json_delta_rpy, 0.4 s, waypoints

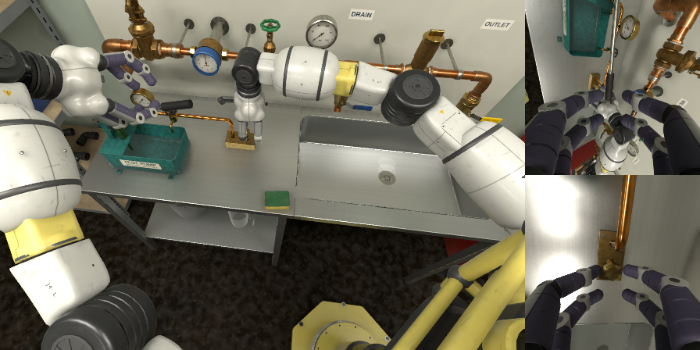R 951 -156 89, 8 -7 -99, 76 -64 11, 44, tips 29 -34 234, 29 35 234, -29 33 234, -29 -33 234. L 997 177 437, 22 -67 -71, 70 -40 59, 38, tips 29 32 234, 29 -31 234, -29 -31 234, -29 31 234. Camera 339 297 965, 40 -34 -85, -64 -77 1

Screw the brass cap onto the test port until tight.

{"right": {"position": {"x": 19.0, "y": -6.7, "z": 0.9}, "rotation": {"roll": -0.7, "pitch": 1.1, "yaw": 41.4}, "grip": 0.16, "thumb": {"thumb_x": 0.0, "thumb_y": 9.3, "thumb_z": 0.0}, "index": {"index_x": 0.0, "index_y": -10.0, "index_z": 0.0}, "middle": {"middle_x": 0.0, "middle_y": -8.8, "middle_z": 0.0}, "ring": {"ring_x": 0.0, "ring_y": 9.5, "ring_z": 0.1}}, "left": {"position": {"x": 8.0, "y": -5.2, "z": -8.0}, "rotation": {"roll": 0.4, "pitch": -0.9, "yaw": 0.6}, "thumb": {"thumb_x": 0.0, "thumb_y": 0.0, "thumb_z": 0.1}, "index": {"index_x": 0.0, "index_y": -0.4, "index_z": 0.1}, "middle": {"middle_x": 0.0, "middle_y": -0.4, "middle_z": 0.1}, "ring": {"ring_x": 0.0, "ring_y": 0.4, "ring_z": 0.1}}}
